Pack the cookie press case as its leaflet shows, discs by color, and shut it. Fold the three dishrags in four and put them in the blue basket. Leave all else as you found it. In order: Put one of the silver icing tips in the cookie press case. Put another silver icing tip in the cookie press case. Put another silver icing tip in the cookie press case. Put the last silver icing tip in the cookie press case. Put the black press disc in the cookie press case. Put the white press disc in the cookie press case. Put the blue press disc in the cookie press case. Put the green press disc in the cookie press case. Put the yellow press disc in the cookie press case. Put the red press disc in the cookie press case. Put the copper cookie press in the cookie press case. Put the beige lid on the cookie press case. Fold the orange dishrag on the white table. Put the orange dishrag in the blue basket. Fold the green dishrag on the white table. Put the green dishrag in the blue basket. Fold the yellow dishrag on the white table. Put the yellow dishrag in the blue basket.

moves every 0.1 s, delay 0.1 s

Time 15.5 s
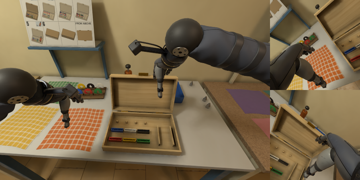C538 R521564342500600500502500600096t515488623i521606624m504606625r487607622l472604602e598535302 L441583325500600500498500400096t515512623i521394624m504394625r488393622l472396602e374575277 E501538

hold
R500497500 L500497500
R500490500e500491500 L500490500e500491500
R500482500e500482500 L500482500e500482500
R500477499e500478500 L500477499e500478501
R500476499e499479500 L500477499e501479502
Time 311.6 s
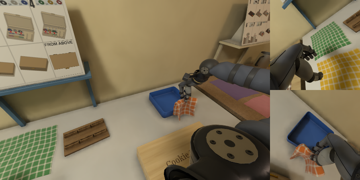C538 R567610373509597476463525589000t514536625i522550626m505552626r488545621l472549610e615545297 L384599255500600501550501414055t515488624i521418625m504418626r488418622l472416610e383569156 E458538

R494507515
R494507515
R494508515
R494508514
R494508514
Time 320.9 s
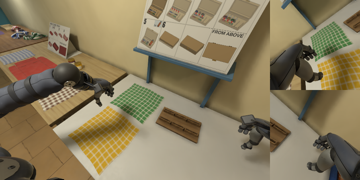C542 R598607306500600500550500586055t515512624i521581626m504582625r487582622l472584609e636559221 L464599348500600500449501414055t515488624i521418625m504418626r488418622l472416610e379571296 E518542

R459502531e491510561 L506508528500504500500
R460502531e487510558 L507509532500505500500
R460503531500499500500e482508556 L508509533500505500500
R461503531 L508509533501504500500
R461503531 L507510533501504500500
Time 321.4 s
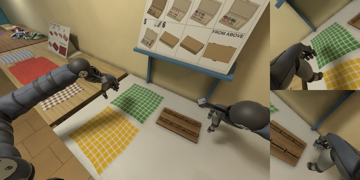C542 R575609323500600500550500587055t515512624i521581626m504582625r487582622l472584609e628564253 L468604365500600500442500419055t515488624i521418625m504418626r488418622l472416610e388579305 E518542

R460502532 L507509534500504500500
R460502532e469503545 L508509534500505500500
R460503531e466501542 L508510533501505500500
R460502531 L508511532501505500500
R460503531 L510511531501505500500
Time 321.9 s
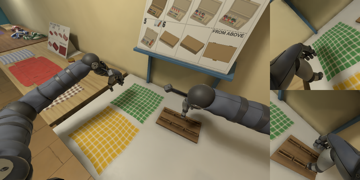C542 R553610341500600500550500587055t515512624i521581626m504582625r487582622l472584609e610567277 L473609383500600499434500425055t515488624i521418625m504418626r488418622l472416610e400583314 E518542

R461504532501499500500 L512513530501504500500
R462506532e460501528 L514516528500503500500
R464510533e459501525 L516519524500502499500
R467515533501500501500e461505520 L517523519500502499500
R474526531 L516527514500502499500
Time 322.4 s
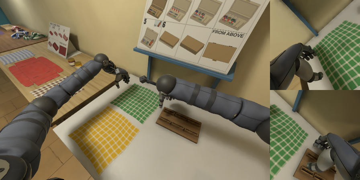C542 R533615359500600500549500587055t515512624i521581626m504582625r487582622l472584609e588568292 L481619398501600498430500429055t515488624i521418625m504418626r488418622l472416610e415586321 E518542

R482534528501500501500 L513530510
R490536519 L507529506
R496534509 L503525502
R499528503 L501519500
R501520500 L500513499
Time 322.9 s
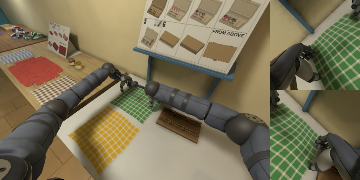C542 R527633368499600500549500587055t515512624i521581626m504582625r487582622l472584609e577577294 L484634401501600498429500430055t515488624i521418625m504418626r488418622l472416610e421592321 E518542

R501511499 L500506500
Re501498500
R500500500
hold
L500501499
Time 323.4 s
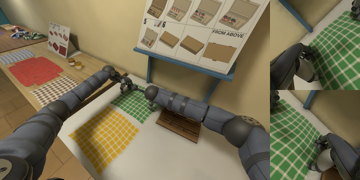C542 R527636368499600501549500587055t515512624i521581626m504582625r487582622l472584609e577578293 L484635401501600499429500430055t515488624i521418625m504418626r488418622l472416610e421592320 E518542

R500502500 L500502500
R500505500 L500503500
R500505500
R500504499 L500502500
R500505499
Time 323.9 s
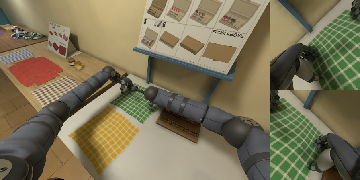C542 R527637368499600501549500587055t515512624i521581626m504582625r487582622l472584609e576579293 L484637401502600499429500430055t515488624i521418625m504418626r488418622l472416610e421593320 E518542

Rm500500501 L501502500
L501503500
Ri499501500 L500503500
L500505500
Lm501499500
hold
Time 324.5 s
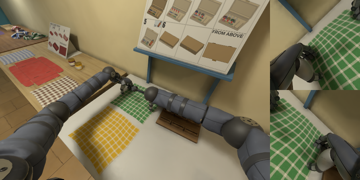C542 R527637369499600501549499587055t515512624i520582626m504582625r487582622l472584609e576579294 L485637401502600499429501430055t515489624i521418625m504419625r488418622l472416610e421593321 E518542

Ri501500500
hold
Rm500499501 Lm500499500
Rt500504500i500496499m500496500r500496500l500495500 L500505500t500496500i500504500m500504500r500504500l500503500
Rt500505500i500495500m500495500r500495500l500494500 Lt500495500i500505500r500505500l500504500
Ri500495500m500495500r500495500l500494500 L499506500i500505500m500505500r500505500
Rt500505500i500495500m500495500r500495500l500494500 Lt501495500i500505500m500504500r500505500l500503500
Ri500495500m500495500r500495500l500494500 Li500505500m500504500r500505500l500504500
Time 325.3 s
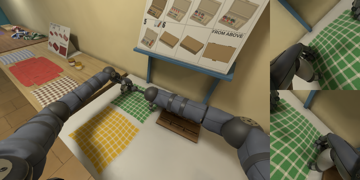C541 R527637369499600501549499587048t515514624i521577625m504578625r487577622l472578609e576579294 L485637401502600499429501430049t514487624i521422626m504423625r488423622l473420610e421593321 E518542

R500506501t500504500i500495500m500495500r500495500l500494500 Lt501495500i500505500m500504500r500505500
Rt500505500i500495500m500496500r500495500l500494500 Li500506500m500504500r500505500l500504500
R501506500i500495500m500496500r500495500l500495500 Lt500495500i499506500m500504501r500505500l500504500
Rt501505500i500495500m500496500r500495500l501495500 Lt500495500i499506500m500504501r500505500l500504500
Rt501506500i500495500m500496500r500495500l501495500 Lt500495500i500506500m500504500r500505500l500504500
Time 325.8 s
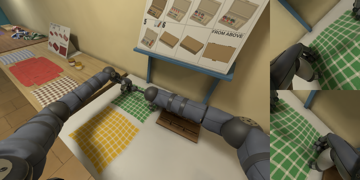C541 R526637369498600501549500587038t514517624i521569625m504571625r487569622l472568609e576579294 L485637401502600499429501430039t515483624i521430626m504429625r488431622l473426610e421593321 E518542

Ri500495500m500496500r500495500l500495500 Lt500495500i500506500m500505500r500505500l500504500
Rt501506500i500495500m500496501r500495500l500496500 Lt501495500i500507500m500505500r500505500l500505500
Rt500506500i500495500m500496501r500495500l500496500 L499506501t501494500i500507499m500505500r500505500l500505500
Rt500506500i500494500m500496500r500495500l500496500 Lt501494500i500507499m500505500r500505500l500505500
Rt500507500i500494500m500495500r500495500l500496500 L499505501t500494500i500507500m500505500r500505500l500506500
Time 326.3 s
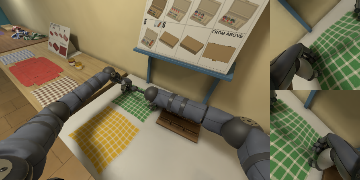C541 R526637369498600501549500587028t515521625i521563626m504565625r487562622l472562609e576579294 L485637401502600499429501430027t515478624i521437626m504436625r488438622l473432610e421593321 E518542

Rt500507500i500494500m500495500r500495500l500495500 Lt500494500m499505500r500505500l500506500
Rt500507500i499494500m500495500r500494500l500495500 Lt500494500i500505500m499505500r500505500l500506500
Rt500507500i499493500m500495500r500494500l500495500 Lt500493500i500507500m500505500r500506500l500506500
Rt500507499i500493499m500495500r500494500l500495500 Lt500493499i500507499m500505500r500506500l500506500
Rt500508499i500492498m500495500r500494500l500495500 L499506501t500492499i499508498m500505500r500506500l500506500
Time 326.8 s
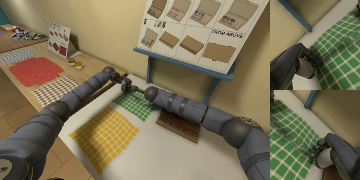C541 R526637369498600501549500587011t515530625i521554627m504557625r487552622l472554609e576579294 L485637401502600499429501430012t515472625i522446626m504444625r488447622l472442610e421593321 E518542

Rt500507500m500495500 Lt500496499m500505500r500505500l500506500
Rt500502500m500495500 Lm500505500l500506499
Rt501507498m500498499 L499506500m500506500
Rt502519493i499491496m500495497 Lt501491498m500502499
R501506500t503530489i498486494m500492496 Lt502480494i499508497m501504497
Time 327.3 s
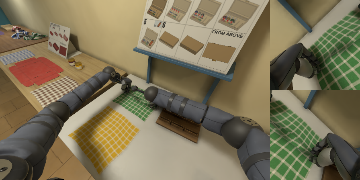C541 R527637369498600501549500587005t515531625i521549625m504554626r487547622l472550609e576579294 L485637401502600499429501430005t514471625i521451625m504450626r488453622l472451609e421593321 E518542

Rt503532487i498484493m500491496 Lt504470489i499513494m501506495
Lt504469488i498515493m501508496
R501506500m501491496 Li497515493
Rt503531487 Lt503472488m501508497
R501507500 L499507501t504472488i495514493
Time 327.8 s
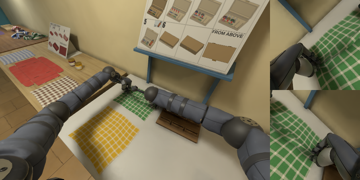C541 R527637369498600501549500587002t515534625i520548625m503553625r487547622l472549609e576579294 L485637401502600499429501430000t514463624i522452625m504450625r488453622l472451609e421593321 E518542

Li498516493
L498507501
hold
Lt504472488m499509496
hold
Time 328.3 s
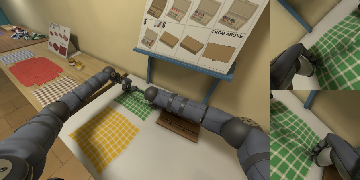C541 R526637369498600501549500587002t515534625i520548625m503554625r487547622l472549609e576579294 L485637401502600499429501430000t514463624i521453625m505450625r488453622l472451609e421593321 E518542

L498506501i498516493
R501504500 L498503501t505472488m501509496
R501501500 L498500501
R501495500 L498495501t505472488
R501490499500500500500 L498490501
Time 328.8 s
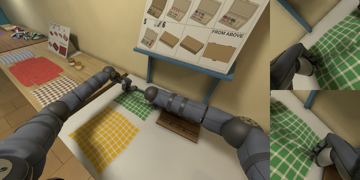C542 R526637368499600501549500587002t516534625i520548625m503553625r487547622l472549609e576578293 L485636401502600499429500430000t513460623i521453625m502454625r488453622l472451609e421592320 E518542

R501487499 L499487501
R501487500 L500487500
R500492500 L500492500
R500498500 L500497500
hold
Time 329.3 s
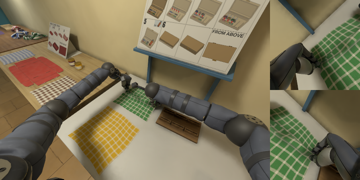C542 R527631368498600501549500587001t516534625i520548625m503553625r487547622l472549609e578577294 L484631401502600499429500430000t512454622i521454624m503454625r488453622l472451609e420591321 E518542

Lt504494498i499503498m502499499r500496500l500496500
hold
Lt505486494i499509496m502502498
Lt504486492i500511495m500503497r500498500
L501500499t502496496i500503498m499496499r499494500l499495501
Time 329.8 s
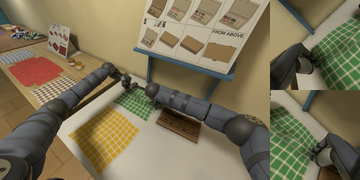C542 R527631368499600501549500587001t516534625i520548625m503553625r487547622l472549609e577577294 L484631401502600499429500430000t514452621i523451625m504452624r488449622l472447609e420591321 E518542

Lt500514501i501488502m499486502r500489500l499488501
L501500498t500527503i500476502m498477503r500479501l500484501
L502500497t500527504i501478502m499484502r500484500l500487500
L502500496499501500500i499486500m501488500l501491500
L502500496499502499500r500497499l501493499
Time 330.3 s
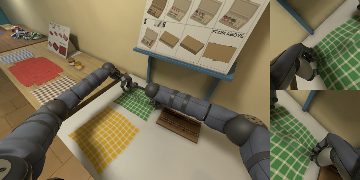C542 R527632368499600501549500587001t516534625i520548625m503553625r487547622l472549609e577577294 L485631399501600498428500430034t514478624i524428627m502431626r487429622l472429610e420591321 E518542

L503499496i498499499
L502499496t501500500r500499500
L501501497
L501503499
L501506499t501499501i499501500m500501499
